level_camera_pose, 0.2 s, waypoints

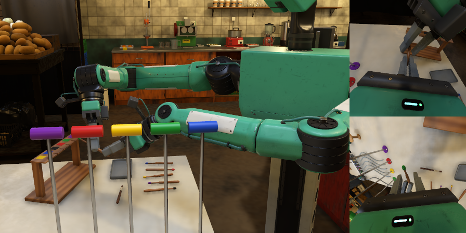R -227 349 858, 12 88 -47, -14 48 87, 32. L -190 359 851, -87 49 10, 13 4 99, 7. Camera 1325, 0 29 96, 100 0 0
R443587464512588453486548587032 L452590463413549510513504599007

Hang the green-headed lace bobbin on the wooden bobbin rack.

R443587465512588453486548587000 L452590463413549510513504599000
